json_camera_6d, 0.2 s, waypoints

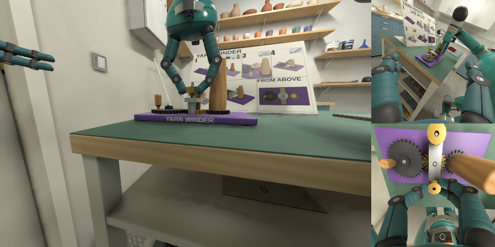R 11 -73 242, 1 98 18, 99 2 -14, 18, tips 0 -18 145, 12 16 146, -12 18 146. L -301 -153 214, 95 2 30, 30 -17 -94, 126, tips 0 75 145, 12 -74 147, -12 -74 147. Base. Camera 44, 0 -98 -18
{"right": {"position": [0.011, -0.073, 0.242], "rotation": [0.145, -0.180, 0.973, 0.989, 0.020, -0.144], "gripper": 0.018, "thumb": [0.000, -0.018, 0.145], "index": [0.012, 0.016, 0.146], "middle": [-0.012, 0.018, 0.146]}, "left": {"position": [-0.301, -0.153, 0.214], "rotation": [-0.034, -0.986, 0.164, 0.296, -0.166, -0.941], "gripper": 0.126, "thumb": [0.000, 0.075, 0.145], "index": [0.012, -0.074, 0.147], "middle": [-0.012, -0.074, 0.147]}, "base": [0.000, 0.000, 0.000]}

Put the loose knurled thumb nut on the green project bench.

{"right": {"position": [0.011, -0.076, 0.241], "rotation": [0.150, -0.180, 0.972, 0.989, 0.020, -0.148], "gripper": 0.003, "thumb": [0.000, -0.009, 0.142], "index": [0.012, 0.011, 0.145], "middle": [-0.012, 0.010, 0.144]}, "left": {"position": [-0.301, -0.153, 0.214], "rotation": [-0.034, -0.986, 0.163, 0.296, -0.166, -0.941], "gripper": 0.126, "thumb": [0.000, 0.075, 0.145], "index": [0.012, -0.074, 0.147], "middle": [-0.012, -0.074, 0.147]}, "base": [-0.001, 0.000, 0.000]}
